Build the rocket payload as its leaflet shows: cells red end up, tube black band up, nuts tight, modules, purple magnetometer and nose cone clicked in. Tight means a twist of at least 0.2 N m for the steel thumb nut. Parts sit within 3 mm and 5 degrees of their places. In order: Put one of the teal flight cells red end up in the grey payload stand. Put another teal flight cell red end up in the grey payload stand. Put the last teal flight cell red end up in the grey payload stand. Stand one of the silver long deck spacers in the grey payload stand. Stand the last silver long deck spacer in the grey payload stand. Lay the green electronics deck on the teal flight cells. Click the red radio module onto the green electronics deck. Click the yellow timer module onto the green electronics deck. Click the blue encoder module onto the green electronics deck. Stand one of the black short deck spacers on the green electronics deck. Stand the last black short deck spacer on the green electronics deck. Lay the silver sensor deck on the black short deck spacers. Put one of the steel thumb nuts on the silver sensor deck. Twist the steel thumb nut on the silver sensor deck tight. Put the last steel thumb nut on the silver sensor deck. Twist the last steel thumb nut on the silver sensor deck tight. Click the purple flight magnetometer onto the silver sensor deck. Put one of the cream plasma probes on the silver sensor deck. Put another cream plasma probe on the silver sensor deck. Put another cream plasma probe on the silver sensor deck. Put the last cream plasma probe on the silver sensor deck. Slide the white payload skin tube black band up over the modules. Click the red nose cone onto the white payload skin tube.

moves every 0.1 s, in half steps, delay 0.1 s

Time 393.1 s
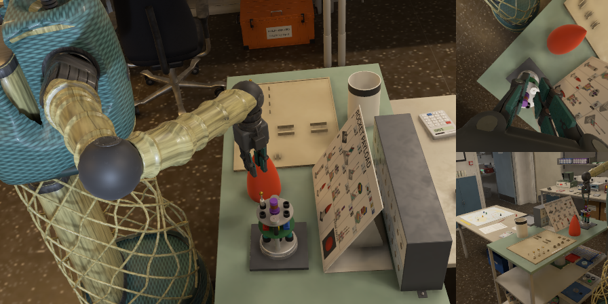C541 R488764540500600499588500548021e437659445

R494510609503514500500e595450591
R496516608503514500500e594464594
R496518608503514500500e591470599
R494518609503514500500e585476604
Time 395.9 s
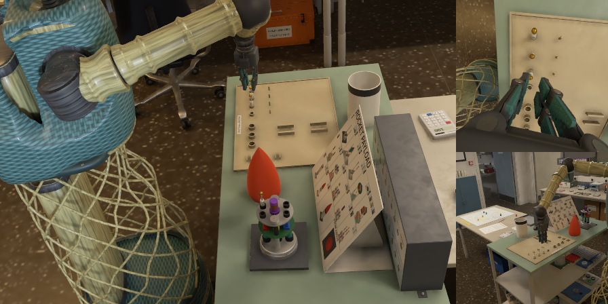C541 R482805689499600499597500477021e493677593

R500510503e501510502
Re500500500
R500500500
hold
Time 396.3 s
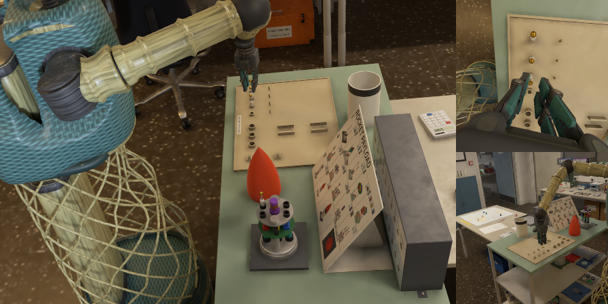C541 R482807690500600500597500476021e493678593

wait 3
R500500500
R502500499
hold
hold
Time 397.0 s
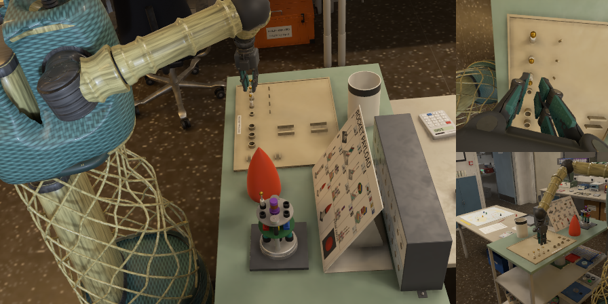C541 R482807690500600500597500476021e493678593

hold
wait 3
R494508489500500500507
R488518479
R490532477e505516493
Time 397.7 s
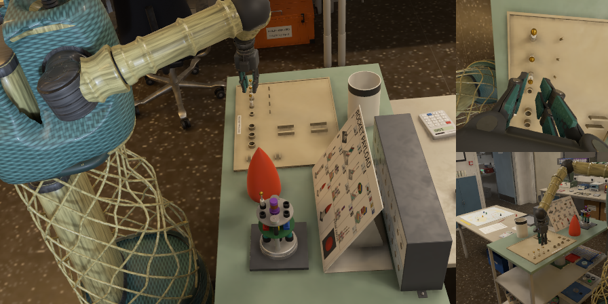C541 R481809688500600500597500476028e493678593

R494544482e504526499
R494556489e502534509
R498560497e502542512
R498546501
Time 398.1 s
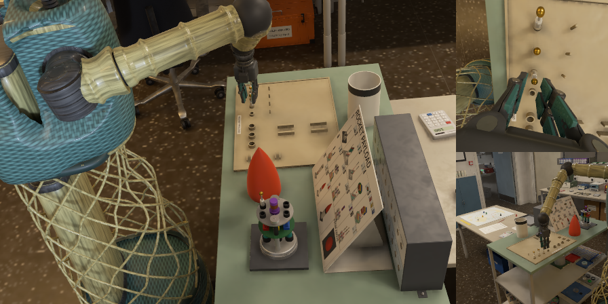C541 R480820685500600500597500476028e494685594

R500530500
R500516500
R500508500
hold
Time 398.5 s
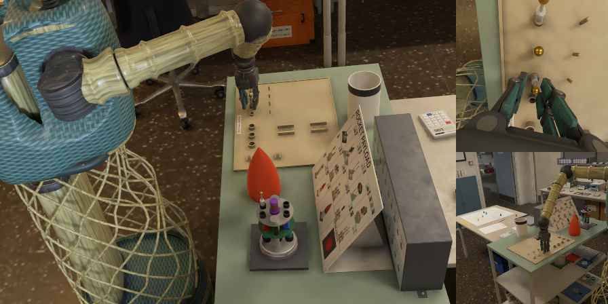C541 R480824685500600500597500476028e494688595

R500500500
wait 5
R500500500500500500472
hold
hold
